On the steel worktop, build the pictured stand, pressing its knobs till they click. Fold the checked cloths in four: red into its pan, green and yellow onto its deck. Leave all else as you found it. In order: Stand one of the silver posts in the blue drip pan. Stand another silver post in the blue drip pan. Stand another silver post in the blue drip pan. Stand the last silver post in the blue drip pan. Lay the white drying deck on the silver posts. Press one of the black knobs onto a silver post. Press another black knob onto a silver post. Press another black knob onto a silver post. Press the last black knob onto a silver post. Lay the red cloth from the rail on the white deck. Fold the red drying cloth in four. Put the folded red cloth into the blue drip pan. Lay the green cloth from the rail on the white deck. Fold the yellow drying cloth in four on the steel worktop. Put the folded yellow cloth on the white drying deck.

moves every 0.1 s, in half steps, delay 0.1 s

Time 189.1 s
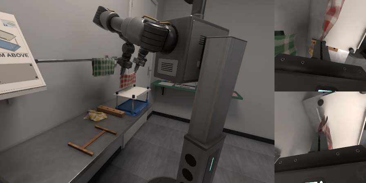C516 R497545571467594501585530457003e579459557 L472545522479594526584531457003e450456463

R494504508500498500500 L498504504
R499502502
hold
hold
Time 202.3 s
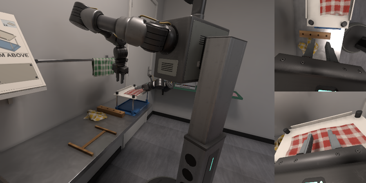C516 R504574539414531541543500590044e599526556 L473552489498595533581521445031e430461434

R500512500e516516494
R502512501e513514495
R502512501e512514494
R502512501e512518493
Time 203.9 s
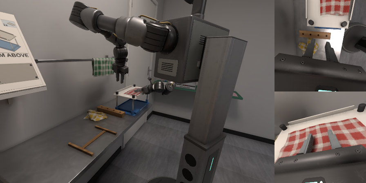C516 R503580539414530540542501591044e604534553 L473552489498594533581521445031e430461434

hold
hold
hold
hold
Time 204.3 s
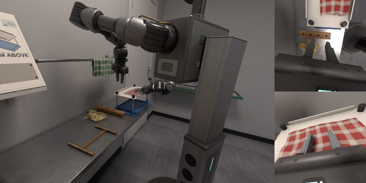C516 R503580539414531540542501591044e604534553 L472552489498595533581521445031e430461434

hold
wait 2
R502502501
R503504499501500498500
hold
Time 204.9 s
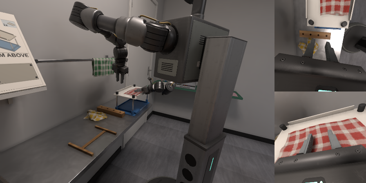C516 R504580539414531540542501591044e604534553 L473552489498595533581521445031e430461434

R500506500
hold
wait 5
R500506500501500498494
hold
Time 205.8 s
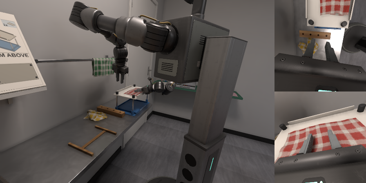C516 R503580539414530540542500591044e604534553 L473552489498594533581521445031e430461434

hold
hold
hold
hold
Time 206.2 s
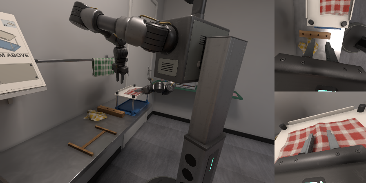C516 R503580539414530540542500591038e604534553 L473552489498594533581521445031e430461434

R502506501499500497494
hold
hold
hold
R500506500501500498494
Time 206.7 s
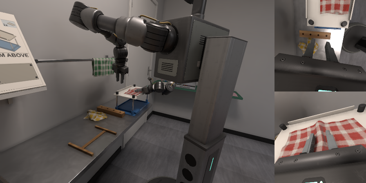C516 R503580539414530540542500591033e604534553 L473552489498594533581521445031e430461434

hold
hold
hold
R500506500498500499494
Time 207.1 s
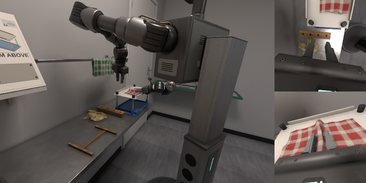C516 R503580539414530540542499591027e604534553 L473552489498594533581521445031e430461434

hold
R502506501
hold
R502506501499500497494
hold
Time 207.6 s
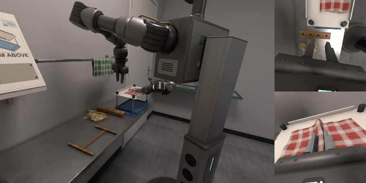C516 R504580539413530540542500591021e604534553 L473552489498594533581521445031e430461434

R500506500499500497497
hold
R500506500501500498496
hold
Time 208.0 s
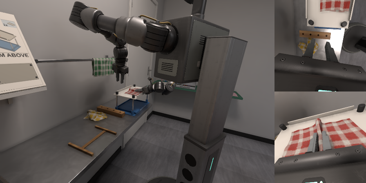C516 R504580539414530540542500591013e604534553 L473552489498594533581521445031e430461434

R500506500499500497497
hold
R500506500499500497497
R500506500501500498497
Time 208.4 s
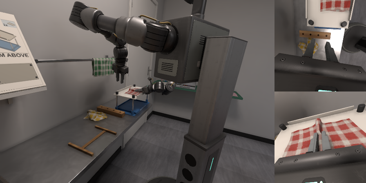C516 R504580539414530541542500591011e604534553 L473552489498594533581521445031e430461434

R500506500498500499497
R501506498498500499497
R500506500499500497497
R500506500501500498497
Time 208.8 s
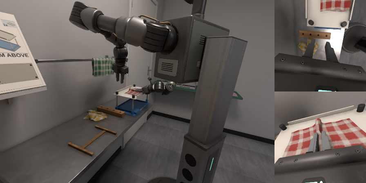C516 R504580539414530541543500590011e604534553 L473552489498594533581521445031e430461434

R500506500499500497497
R501506498499500497497
R500504500499500497492
R500500500
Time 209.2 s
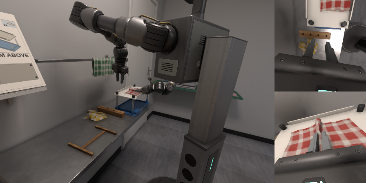C516 R504580539414530541543500590010e604534553 L473552489498594533581521445031e430461434

R500492500
R500482500
R500474500
R500472500
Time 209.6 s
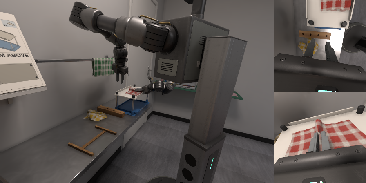C516 R503578539414531541543500590010e605533553 L472552489498595533581521445031e430461434

R500470500
R500470500
R500468500e497482510
R500470500e495480511
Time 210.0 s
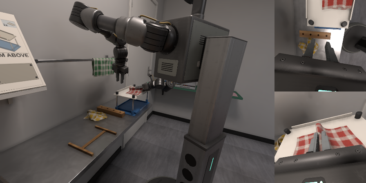C516 R504572539414531541543500590010e605531555 L473552489498595533581521445031e430461434

R500470500
R500470500
R500470500
R498470499
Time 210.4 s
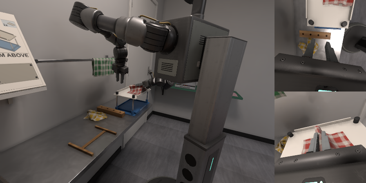C516 R504567539414531541543500590010e605527557 L472552489498595533581521445031e430461434

R500470500
R500470500
R500470500
R500470500
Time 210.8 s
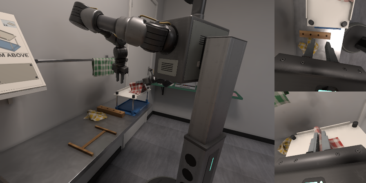C516 R504561539414531541543500590010e605524558 L472552489498595533581521445031e430461434

R500470500
R500470500
R500470500e495474511
R500470500e495474511
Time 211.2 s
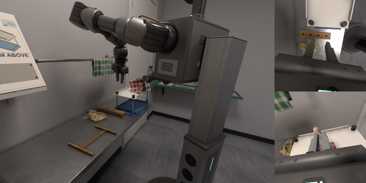C516 R504555539414531541543500590010e605522560 L473552489498595533581521445031e430461434

R498470499
R498474499
R500476500
R500482500
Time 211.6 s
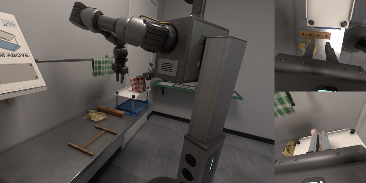C516 R503549539414531541543500590010e604517561 L472552489498595533581521445031e430461434

R500488500
hold
hold
hold
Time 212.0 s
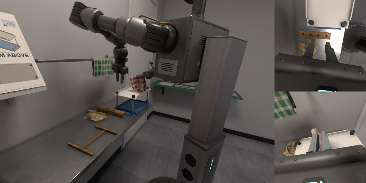C516 R503547539414531541543500590010e604516562 L473552489498595533581521445031e430461434

hold
hold
hold
hold
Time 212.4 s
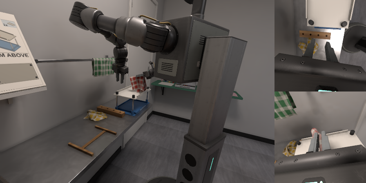C516 R503547539414531541543500590010e604516562 L473552489498595533581521445031e430461434

hold
R503500499496500500500
R506500496492500503500
R511500496486500506500
R514500494481500511500
R520500492476500513500
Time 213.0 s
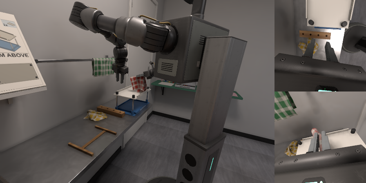C516 R504547539414532539543505590010e606515563 L472552489498595533581521445031e430461434

R522500491473500514500
R524500492471500515500
R522500491470500517500
R522500491468500516500e531496504
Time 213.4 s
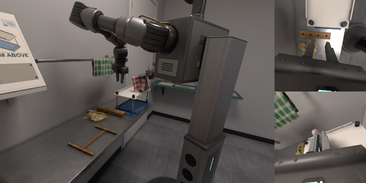C516 R508547537411530534542525587010e612516563 L473552489498595533581521445031e430461434

R522500491471500515500e530496503
R522498491471500515500
R524500492471500515500
R524500492470500517500
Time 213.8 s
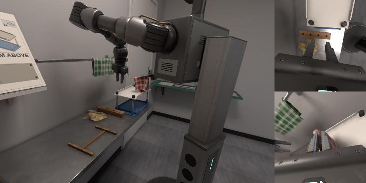C516 R513547535408527528538546580010e619516564 L472552489498595533581521445031e430461434

R524500492470500517500
R525504490471500515500
R528508489469500514500
R528514487469502514500e529518490
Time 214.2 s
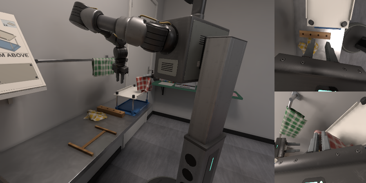C516 R517548534405522523532566568010e626518563 L473552489498595533581521445031e430461434

R530518488469502514500e527522486
R531520486469502514500
R533522487470502512500
R533522487470502512500
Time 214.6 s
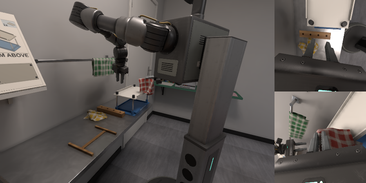C516 R523551531404518520526582552010e632521561 L472552489498595533581521445031e430461434

R534522485469502514500
R533522487469502514500
R533524487470504512500
R533524487470504512500
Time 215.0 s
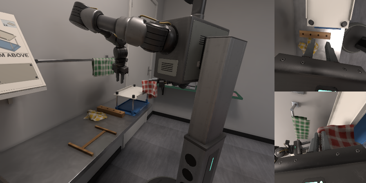C516 R530555529403513518519593533009e639526557 L473552489498595533581521445031e430461434

R531524486471504515500e536532471
R528528489473506516500e531536468
R525536490473508514500e521542466
R520544492473512514500e504550464
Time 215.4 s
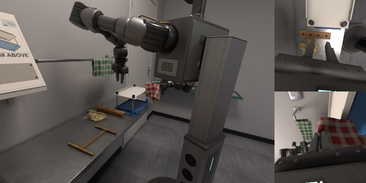C516 R536560526402508519511599513009e645532552 L473552489498595533581521445031e429461434

R512550493476516513500
R507554495478520514500
R506556496479520512500
R506558496481518511500e503560439
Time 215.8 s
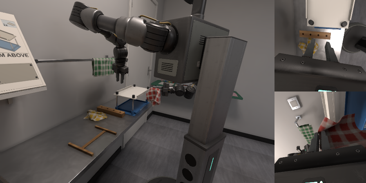C516 R539570525404503527502600495008e645542544 L473552489498595533581521445031e430461434

R503560499485514508500e510554438
R499560502491510505500e508544446
R496560503495506502500
R494554504
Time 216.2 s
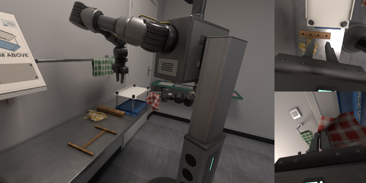C516 R539581525407500537494599485008e646553533 L473552489498595533581521445031e430461434

R494546504
R495532502
R497522501
hold
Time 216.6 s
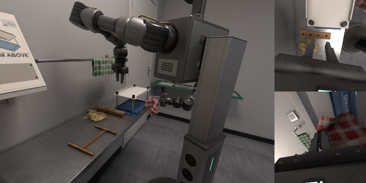C516 R538591525407500538494599484008e644557529 L472552489498595533581521445031e430461434

R498504499
hold
hold
hold
hold
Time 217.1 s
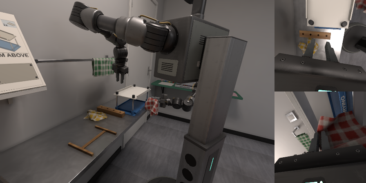C516 R538592525407500538494599484008e643558528 L473552489498595533581521445031e430461434

R502494501501500498500
R504486502502498496500
R504474502503496493500
R505464503505492489500
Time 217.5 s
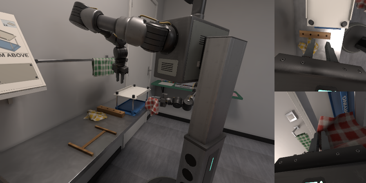C516 R538590525407502537496599485008e644557529 L473552489498595533581521445031e430461434

R507452503507490486500
R509446504508490484500e523450549
R509442504508490484500e521446548
R508442506508490484500
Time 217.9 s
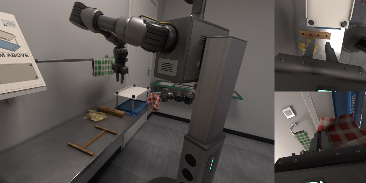C516 R540581526406510532507599489008e648549536 L473552489498595533581521445031e430461434

R504446506504490482500
R499448511501490479500
R493452514499494475500
R490456520496496471500
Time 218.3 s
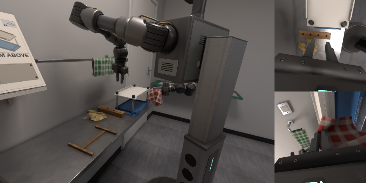C516 R540570528406522526520598493008e652538545 L473552489498595533581521445031e430461434

R486460520493498468500
R485460522490498466500
R484460519490498466500
R486460520490498466500
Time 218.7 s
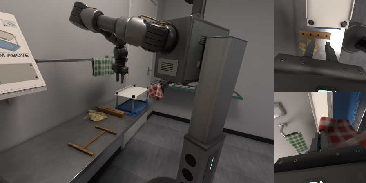C516 R538562532413543523541591488002e649525555 L473552489497595533581521445031e430461434

R487462518491500469500
R488464521492500470500e404316556
R485470522491500469497e388312535
R483472527490502466500e378318514
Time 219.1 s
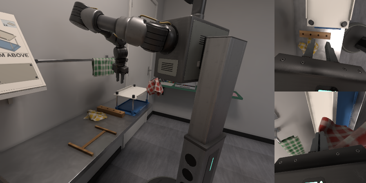C516 R535555535422560520558580484002e636495568 L473552489497595533581521445031e430461434

R477478529489504464500e380346496
R468484529486506464500
R461490530483508465500
R456492528482508467500
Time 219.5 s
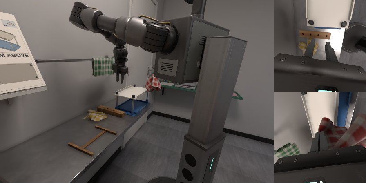C516 R530550541438577516573564477002e616466568 L472552489498595533581521445031e430461434

R454494527484508468500
R454494527484506468500
R454492527485506471500
R454490527485508471500
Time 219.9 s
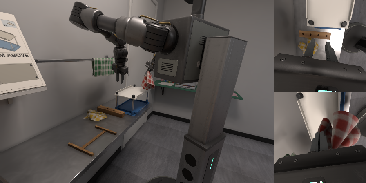C516 R521549547456589510583544467002e600455563 L473552489498595533581521445031e430461434

R457492524486508473500
R461492521487506476500
R471494515491504482500
R481494511493504488500
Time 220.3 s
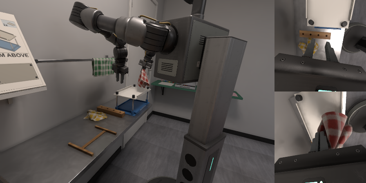C516 R512548551473596503588526460002e587452558 L472552489498595533581521445031e430461434

R491496505496502494500
hold
R500500500
hold
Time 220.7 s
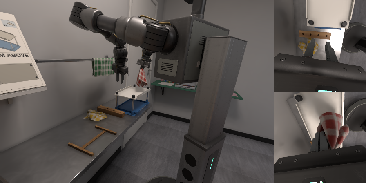C516 R511547552477597501588521458002e583452556 L473552489498595533581521445031e430461434

hold
hold
hold
hold
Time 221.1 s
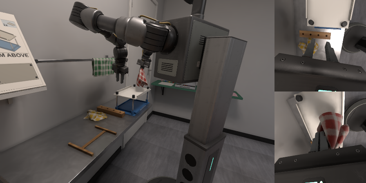C516 R511547552477597501588521458002e583452556 L472552489498595533581521445031e430461434

hold
hold
hold
hold
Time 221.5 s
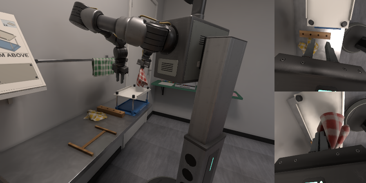C516 R511547552477597501588521458002e583452556 L473552489498595533581521445031e430461434

hold
hold
R500498500 L504500502503500499500
R500494500e495492496 L506498505506500496500
R497490501e496488494 L510498511511500492500
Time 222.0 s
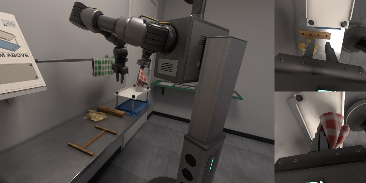C516 R511547552477597501588521458002e583452556 L473552489498594533581521445031e429461434

R497486501 L515496516514500489500
R496484500 L521496521518500486500
R495478502 L524494525521500484500
R496478503 L525496526522500482500
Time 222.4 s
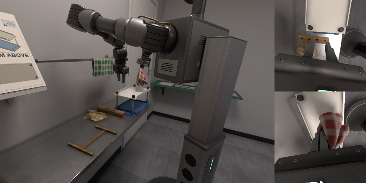C516 R510545553477597501588521458002e582450555 L475552492504591541583520447031e427465430

R496478503 L525494526522500482500
R495480502 L525494526522500482500
R495478502 L525492526524500483500
R495478502 L524494525524500483500
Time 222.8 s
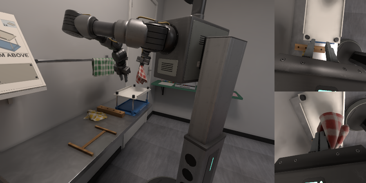C516 R509540553477597501588521458002e582447554 L480551497514583554585518450031e424473423

R495478502 L524492525524500483500
R495478502 L524494525522500482500
R495478502 L524492525524500483500
R495478502 L524492525524500483500e496550471
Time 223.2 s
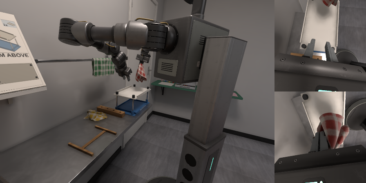C516 R508536554477597501588521458002e582445553 L485549502523571566587515453031e422483417

R495480502 L524492525524500483500
R495478502 L523492522522500482500
R496478503 L523492522523500480500
R495478502 L523490522524500483500
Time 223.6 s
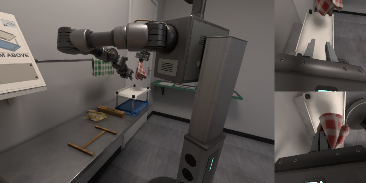C516 R507532554477597501588521458002e582443552 L490548507531557576589512455031e422493413

R495480502 L525490523524500483500
R495480502 L525490523524502483500
R496478503 L522492524524502483500
R496478503 L523492522524500483500
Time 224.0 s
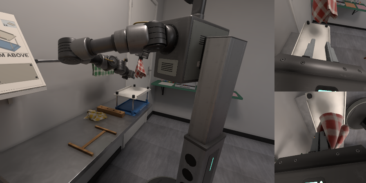C516 R506528554477597501588521458002e582441551 L494546512537541583590508456031e424504410

R495478502 L523490522522500482500
R495478502 L523490522522500482500
R495478502 L521490521522500482500
R496482503 L520492518521498484500e520546510
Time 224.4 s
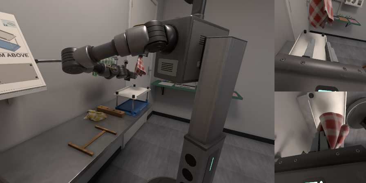C516 R505524555477597501588521458002e581439550 L498544516541523588590504457031e427515410

R497484501 L516492517518498486500
R497488501 L512494512513500491500
R497492501 L508496506510500494500
R500496500 L504498502
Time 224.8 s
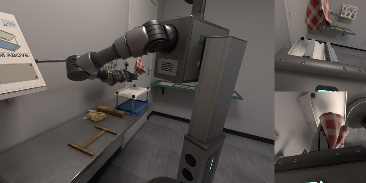C516 R504520555477597501588521458002e581437549 L502543520542508590591501457031e430522412

L502500501
hold
hold
hold
hold
